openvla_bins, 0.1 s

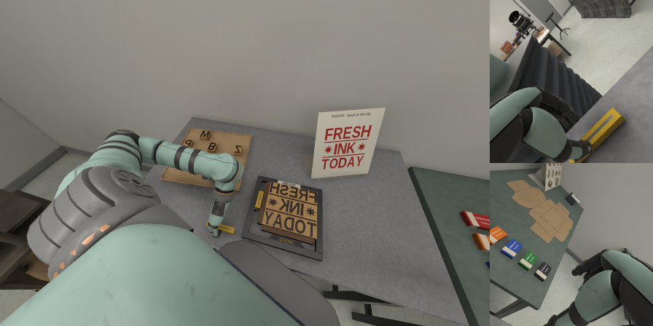R 576 186 227, 2 62 79, 90 33 -28, 53, tips 13 -5 105, 13 84 105, 5 36 62. L -83 198 531, 3 62 79, 27 -76 59, 28, tips 13 -19 105, 18 -59 105, 4 -60 105. Base. Head 35 50. Camera 1472, -2 -62 -78

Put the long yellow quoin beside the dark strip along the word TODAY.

128 128 128 128 128 128 169 128 128 128 128 128 128 128 128 128 128 129 129 128 128 128 88 128 128 128 128 128 128 128 128 128 128 128 128 128 128
